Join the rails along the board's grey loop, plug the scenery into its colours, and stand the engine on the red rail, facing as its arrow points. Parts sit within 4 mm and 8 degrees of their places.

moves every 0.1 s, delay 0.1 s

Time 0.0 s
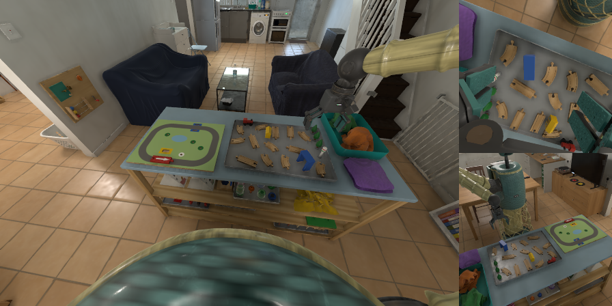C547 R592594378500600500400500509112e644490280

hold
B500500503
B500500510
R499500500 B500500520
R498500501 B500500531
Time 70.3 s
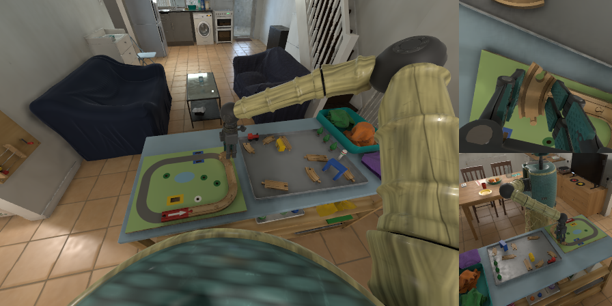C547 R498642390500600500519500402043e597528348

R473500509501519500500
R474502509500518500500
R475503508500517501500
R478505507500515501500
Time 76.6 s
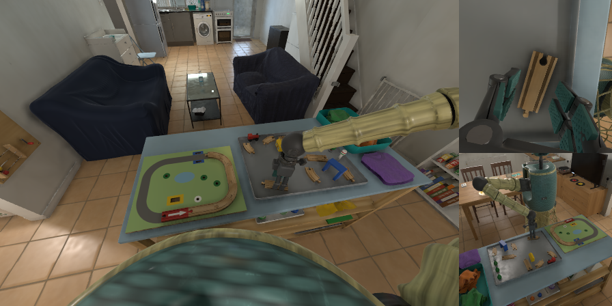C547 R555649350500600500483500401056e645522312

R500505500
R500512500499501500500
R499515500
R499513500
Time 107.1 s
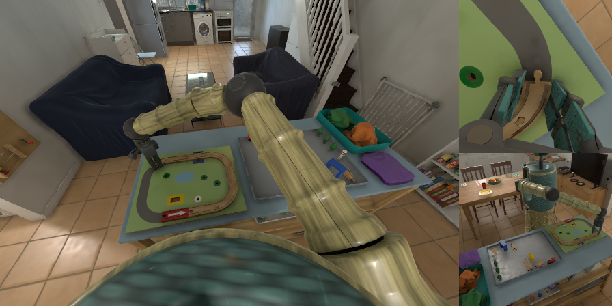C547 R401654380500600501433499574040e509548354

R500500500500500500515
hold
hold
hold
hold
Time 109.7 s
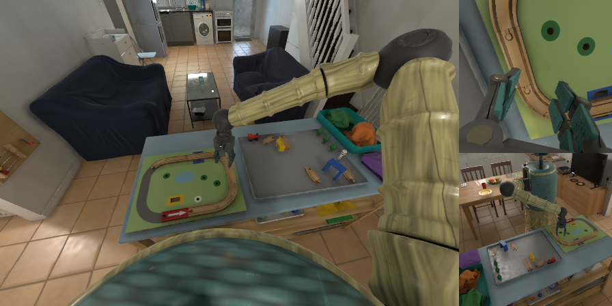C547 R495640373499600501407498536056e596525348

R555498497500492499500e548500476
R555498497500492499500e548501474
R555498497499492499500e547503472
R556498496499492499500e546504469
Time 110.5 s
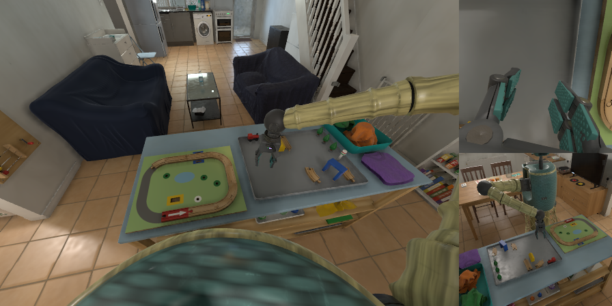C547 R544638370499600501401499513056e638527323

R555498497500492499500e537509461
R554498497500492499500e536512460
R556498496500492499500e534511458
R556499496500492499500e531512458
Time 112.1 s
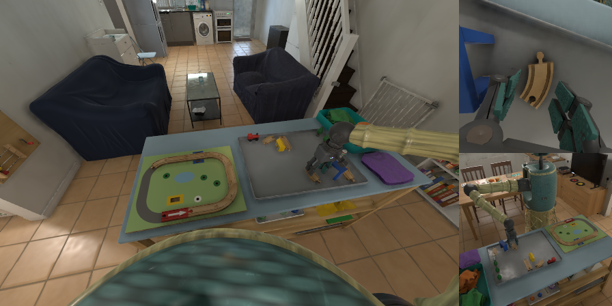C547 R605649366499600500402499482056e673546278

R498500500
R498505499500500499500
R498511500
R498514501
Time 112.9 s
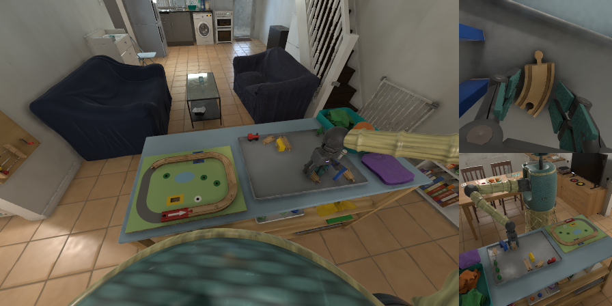C547 R604656366500600500402500482056e672546282

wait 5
R499499500
hold
hold
hold
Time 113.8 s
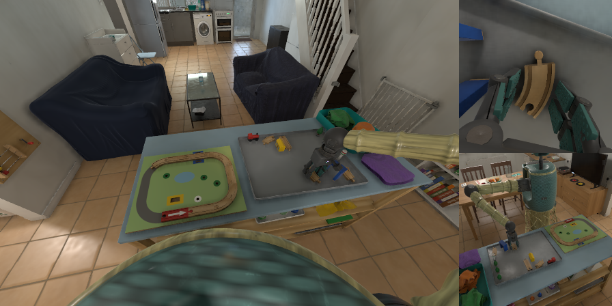C547 R604656366500600500402500482056e672546282

R499500499500500500460
R499500499500500500460
R500499500500500500460
R500499500500500500490
R500499500500500500490
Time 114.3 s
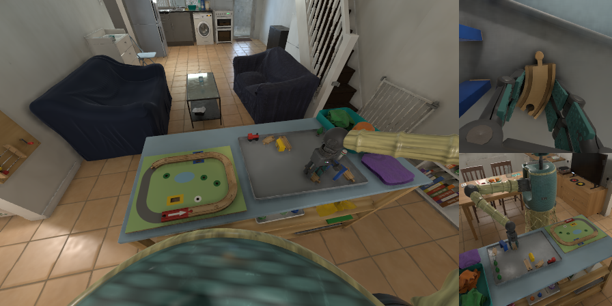C547 R604656366500600500402500482043e672547282

R499500500500500500490
hold
hold
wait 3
R497488500e501499497
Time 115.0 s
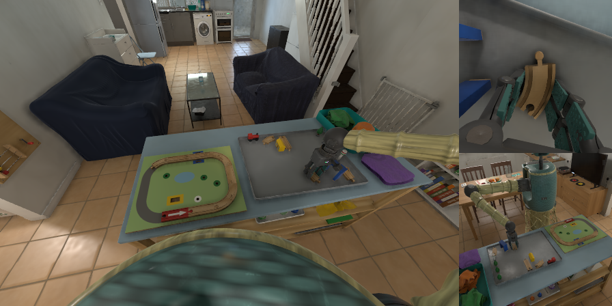C547 R604656366500600500402500482043e672547282

R492478500e500494497
R477477500500501500500e494488508
R460482500499502500500e487486523
R449489500499502499500e481485534
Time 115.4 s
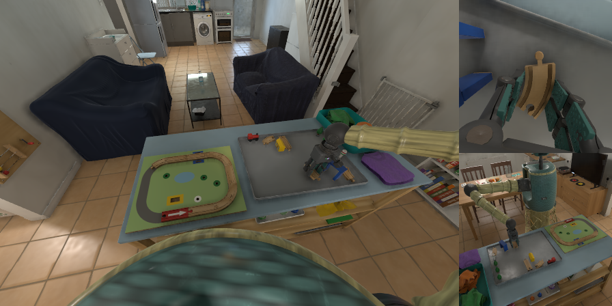C547 R601650367500600500401500483043e671544283

R445494500500503500500e477485538
R445497500500503501500e475486538
R445497500500503501500e472487539
R444498500500503501500e469488540
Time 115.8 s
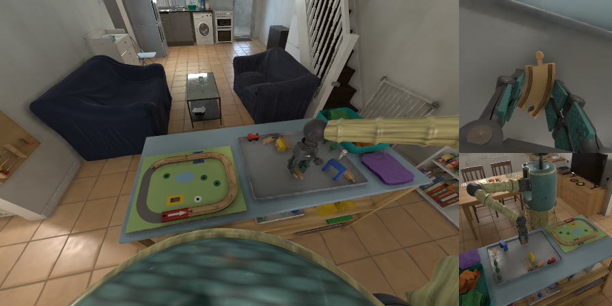C547 R577646367501600500401501487043e661537298

R444499500500503501500e467490540
R444498501500503501500e465492539
R445498501501503501500e464493537
R445498500500503501500e462494536
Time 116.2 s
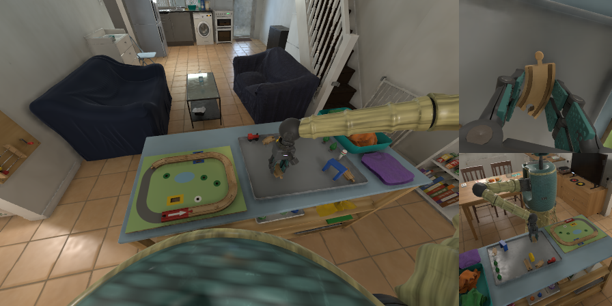C547 R553645367501600500400501492043e647533316

R445498500500503501500e460495535
R445498501500503501500e458495533
R445499501500503501500e455496532
R445498500500503500500e455497530
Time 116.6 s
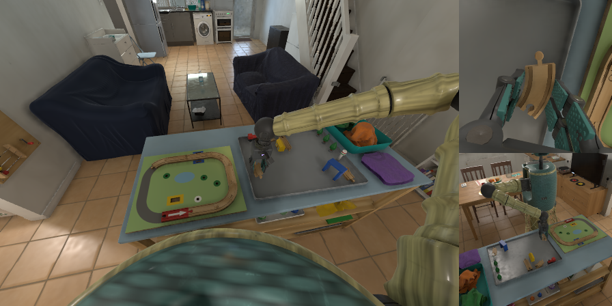C547 R530645367500600500400500496043e629530331

R445498500501503500500e454499528
R445498500501503501500e454499525
R445498500500503501500e453500523
R446498500500502501500e452502521
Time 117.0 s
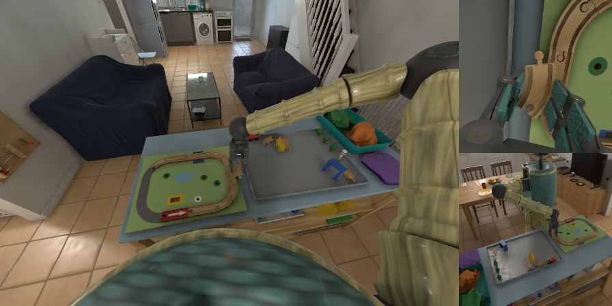C547 R506644367501600500400501501043e608529344

R445499500500502501500e451501519
R445498500501503501500e451501516
R445498500501503501500e451502514
R445498500500503500500e451505513
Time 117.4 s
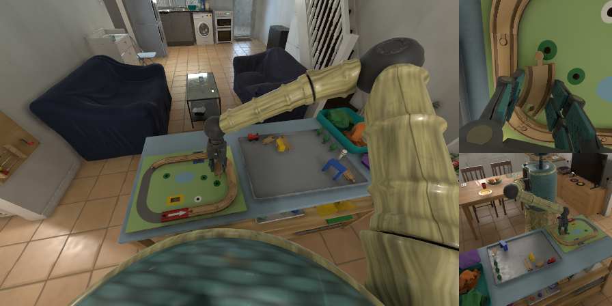C547 R482644367500600500400500505043e587529352

R445498501500503501500e451505511
R445499501501503501500e451505508
R445498500501503501500e451506506
R446498500500503500500e451506504
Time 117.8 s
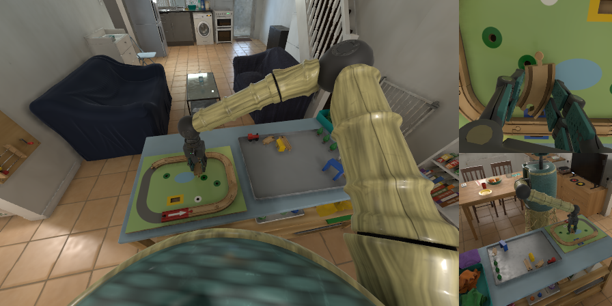C547 R461643367500600500400500509043e565531357

R446498500500503500500e451508503
R445499500501503501500e452509501
R445499500501503501500e453510499
R446498500501503501500e452511497
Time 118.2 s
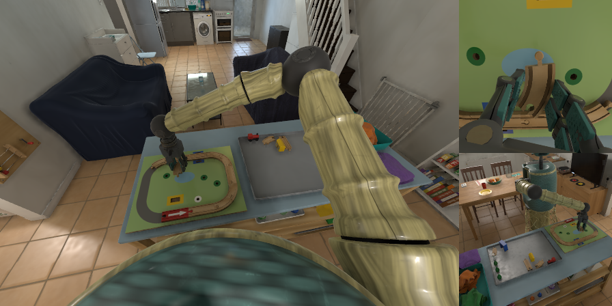C547 R435642368500600501401500514043e543535358

R446499501501503501500e451509494
R448500501501503501500e453511493
R451502500500503500500e455514492
R459506500e462514492
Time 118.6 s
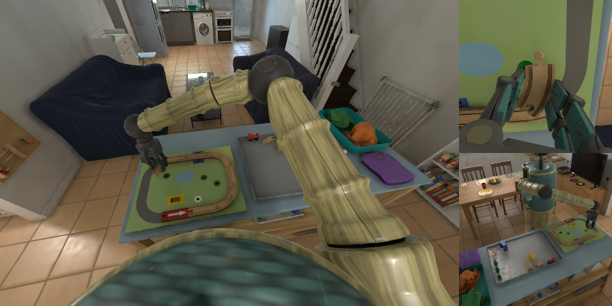C547 R411642368500600501402500519043e522540356

R467510500501501501500e470513493
R480512500501501501500e481512496
R491511500
R497507501
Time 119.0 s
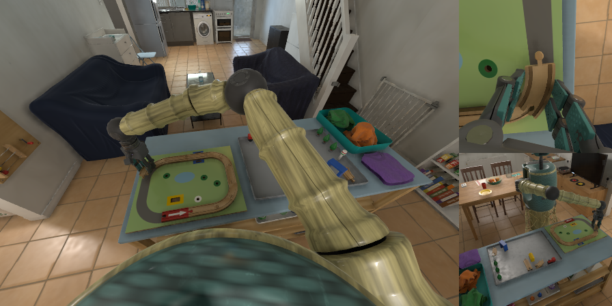C547 R397646368500600501402500521043e509546353

hold
hold
hold
hold
R501500500
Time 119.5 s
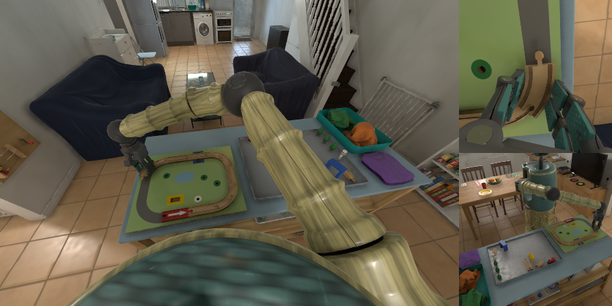C547 R396647368500600501402500521043e507547353

R501500501
R501500501
hold
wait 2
R500504500500501500500
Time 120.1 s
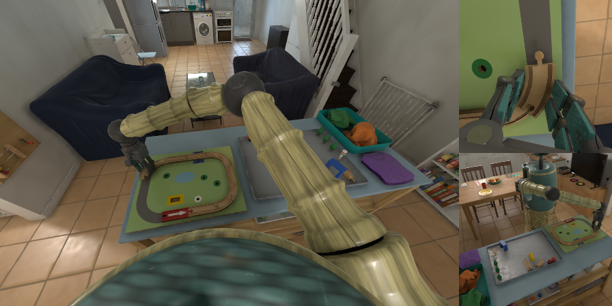C547 R396648368500600501402500521043e508547353

R500508499
R500509499500501500500
R500506500
R499503501
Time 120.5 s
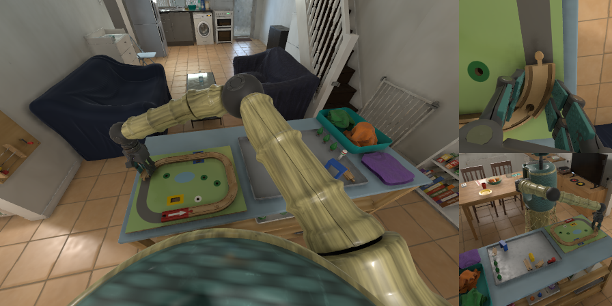C547 R396651368500600501403500522043e507548353

R499503501
R500506500
R501508499
R501506499500499500500
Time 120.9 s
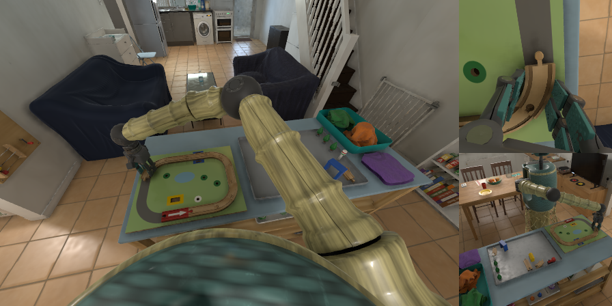C547 R396653368500600501403500522043e506549353

hold
hold
R500501500500500500513
hold
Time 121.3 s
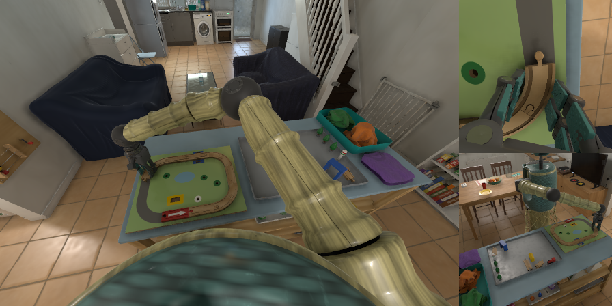C547 R396654368500600501402500522043e506549353

hold
hold
hold
hold
R500488500500500500493e504497501
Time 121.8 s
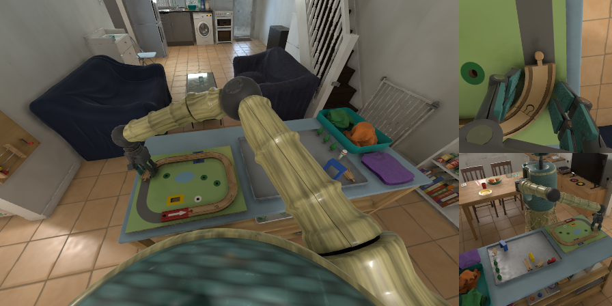C547 R396654368500600501402500522056e506550353

R503476501e508489501
R517472506500499500500e520483504
R532476511500498500500e533481507
R545483515500498500500e542482509
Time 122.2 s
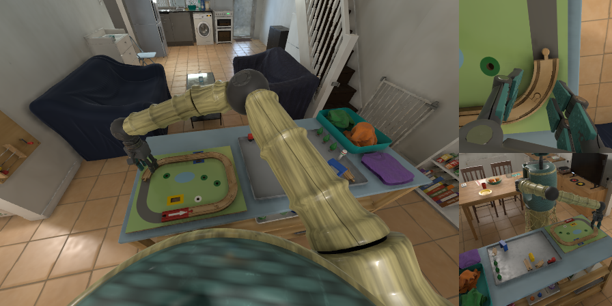C547 R401645370500600501402500521049e511546354

R550490517500497500500e547488510
R552495518499497500500e548491509
R552497518499497500500e548493507
R552498518500497499500e547494505
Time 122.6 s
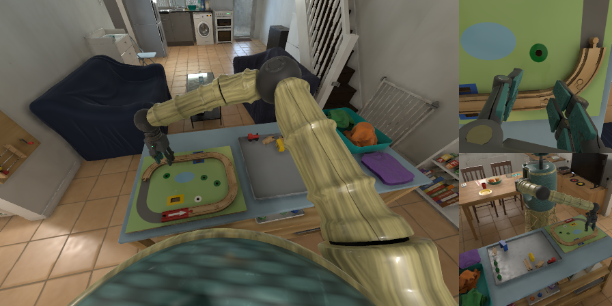C547 R422641377499600501401499517049e530539358

R552498517500497499500e546495503
R553497517499497499500e547495501
R553497518499497500500e547497500
R552497518500497500500e546496498
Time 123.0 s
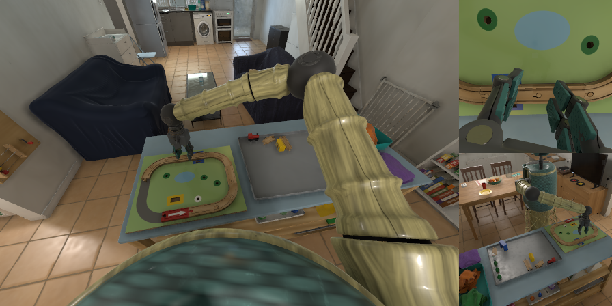C547 R445640384500600501401500512049e551537359

R552497518500497499500e544497496
R552497518500497499500e544499495
R552497518500497500500e544498493
R552498518500497500500e543499492
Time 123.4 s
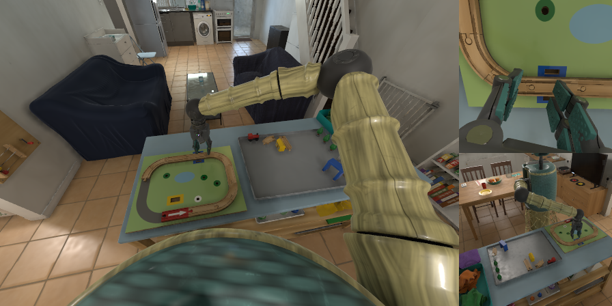C547 R467639392499600501400499508049e571536358

R552498518500497499500e542499490
R552498517500497499500e541501489
R552497517500497499500e540502488
R552497518500497499500e537502488
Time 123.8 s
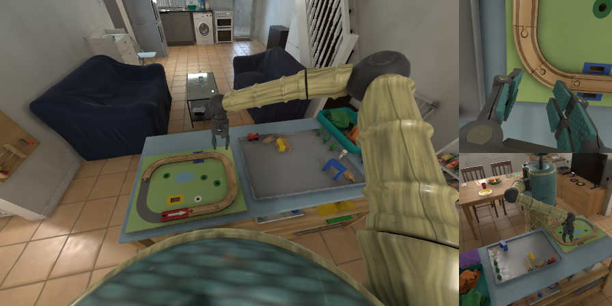C547 R490638400499600501400499503049e590535353

R551497518500497500500e536502487
R552497518500497500500e535503486
R552498517500497499500e533502485
R553498518500497499500e532504485
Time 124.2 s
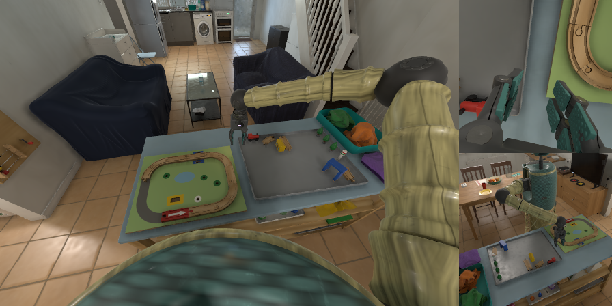C547 R512637408499600501400499498049e606537348

R551497518500497500500e530505485
R552497518500497500500e528505485
R552497518500497499500e526504485
R552497517500497499500e524505486
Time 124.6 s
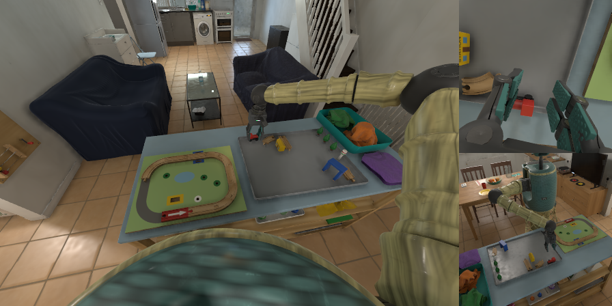C547 R535635415499600500400499493049e620539341

R551497517500497499500e523506486
R552498518500497500500e522506486
R552498518500497500500e519505487
R552499518500497499500e517506488
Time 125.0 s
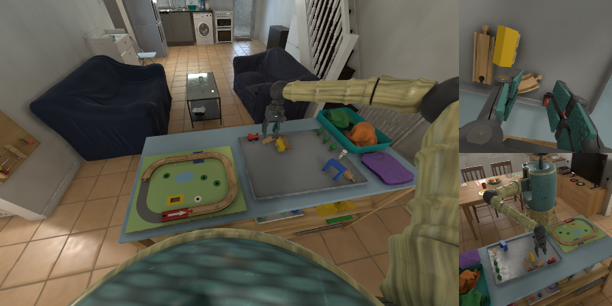C547 R558635423499600500401499489049e630541335

R551501517500497499500e515508490
R548507516500497499500e513511492
R541515514
R525524509501499500500
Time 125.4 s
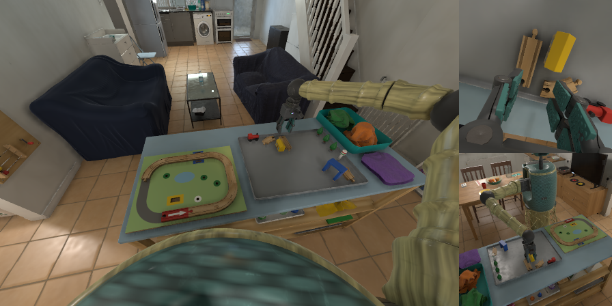C547 R577636429500600500401500485049e637545330

R508529503501499500500
R500524500
R498516500e499509503
R499508500
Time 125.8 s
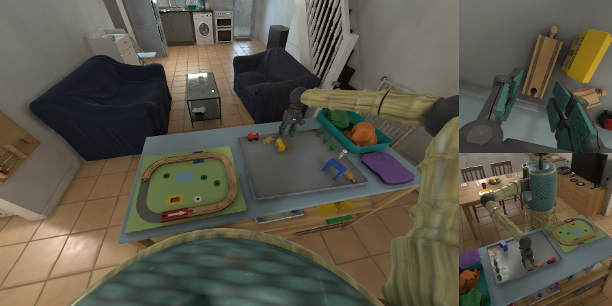C547 R583646432499600500401499483049e637550331

hold
hold
hold
hold
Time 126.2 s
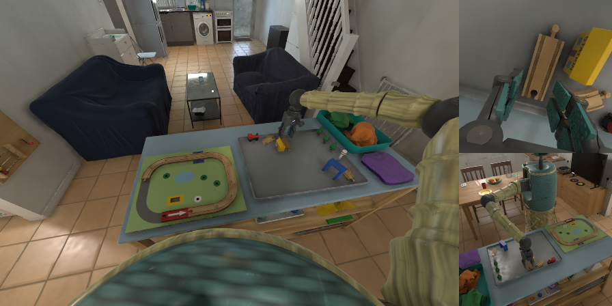C547 R583649432500600500401500483049e637552331

hold
R499500499
hold
R499499499
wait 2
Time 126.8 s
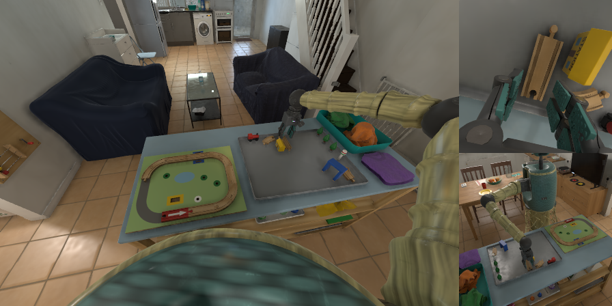C547 R583649431500600500401500483049e638552331

R499506499499500499500
R499513499
R499516499
R500514499
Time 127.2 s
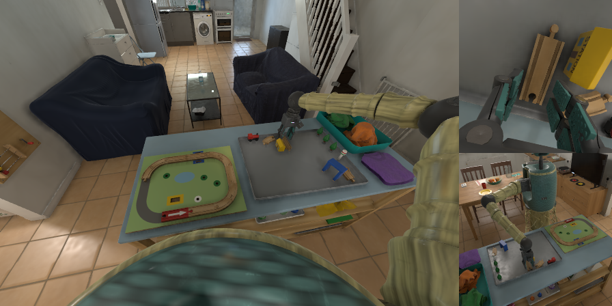C547 R583652431501600499401500483049e637552332

R499510500
R499506500
hold
hold
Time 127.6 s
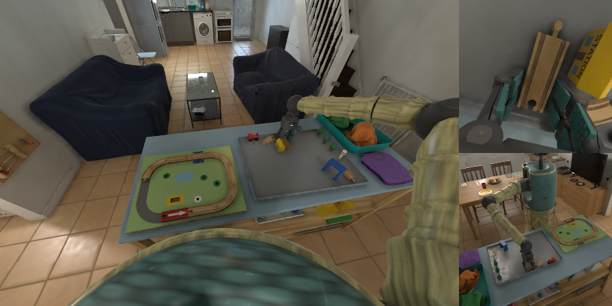C547 R583656431500600499401500483049e636554333

R499499500
hold
R499500500500501500460
R500500500500501500460
R500499500500500500460
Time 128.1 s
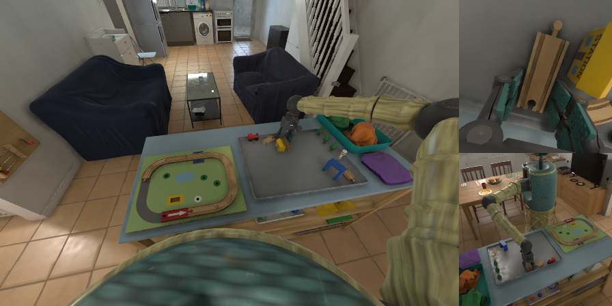C547 R583656431500600499401500484049e636554333

R499499500500500500490
R499499500500500500490
R500500499500500500490
Re502504499
R500499500
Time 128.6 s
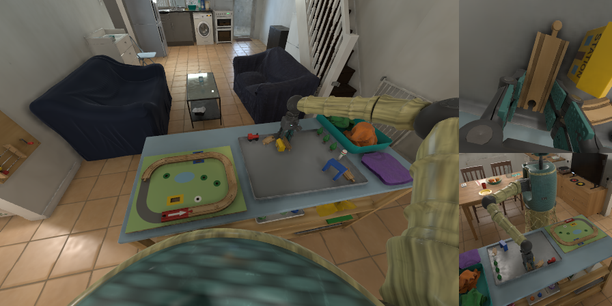C547 R583656431500600499401500484039e636554333

hold
hold
hold
R499489500
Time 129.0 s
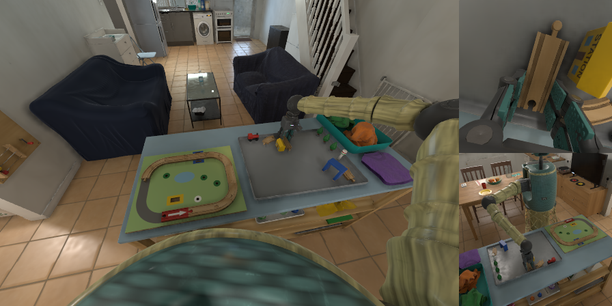C547 R583656431500600499401500484039e636555333

R499476500
R499461499e503482494
R497455498e504483493
R485459493
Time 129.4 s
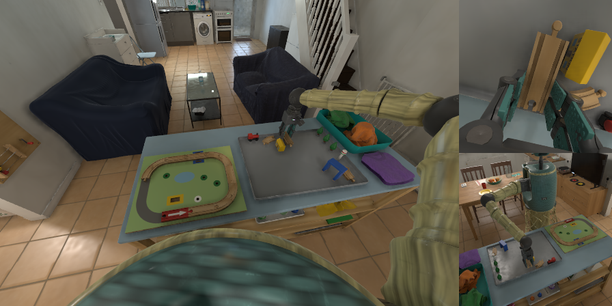C547 R583644431500600500401500484039e637550331

R470470487
R457483482
R451493479e490492506
R449500478e488496509
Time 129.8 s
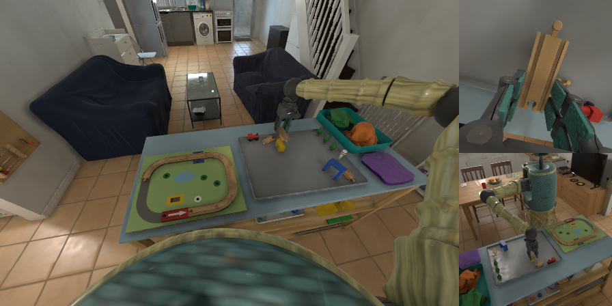C547 R569633425501600500401501484039e636542330

R450502479500499501500e485496511
R450502479e483494511
R449502477e481494512
R450501478e479493513
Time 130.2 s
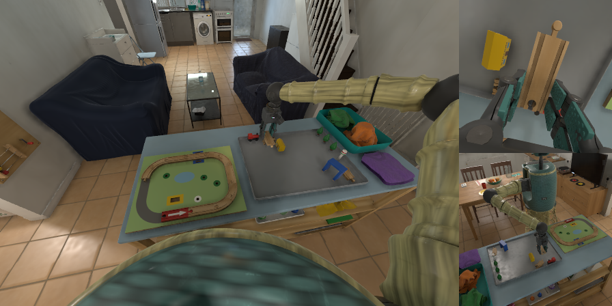C547 R550634417500600500401500483039e629540335

R450502478e478496514
R450502478e476497515
R450502478e474496515
R450502479e472496515
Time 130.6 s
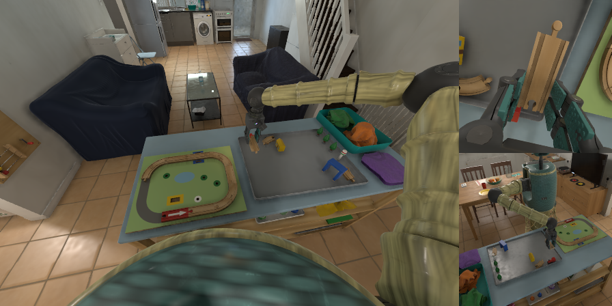C547 R526635406500600500401500483039e620537340

R450502479e470497515
R449502478e468497515
R449502478e466497515
R450502478e465498514
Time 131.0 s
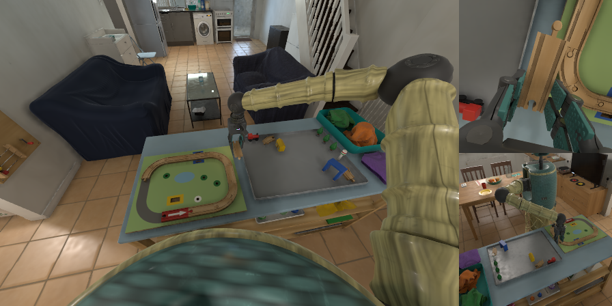C547 R507636398500600500401500484039e607535347

R450502478e464498513
R450502478500499501500e462499513
R450502478e461499512
R450502478e459500511
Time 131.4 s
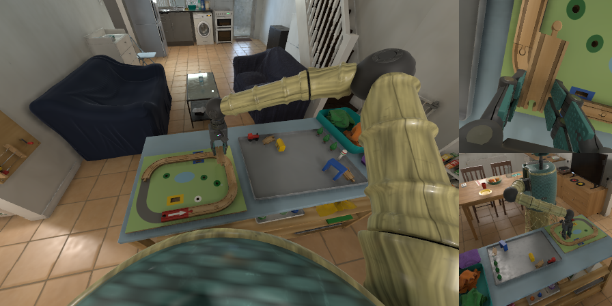C547 R483637388500600500401500483039e591534353

R450502478e458502510
R450502478e457500508
R450502478e456502507
R450502478e456503506
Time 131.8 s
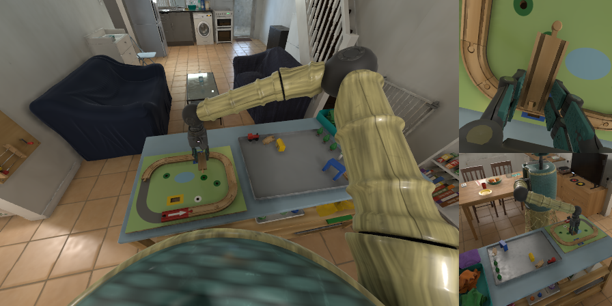C547 R461638378500600500402500483039e573534357

R450502478e455503504
R450502478e454503502
R450502478e454505501
R450502478e454504499
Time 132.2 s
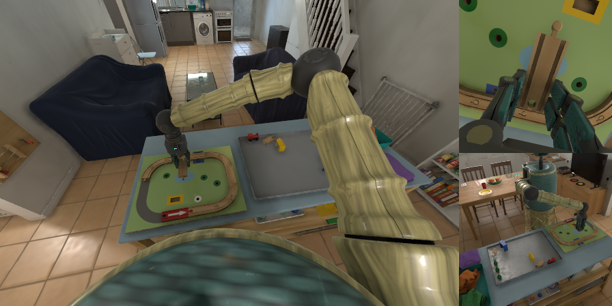C547 R442639370500600500402500483039e553535359

R450502479500499501500e453505497
R451502478e454507496
R451503478e454508494
R452504479e455510493
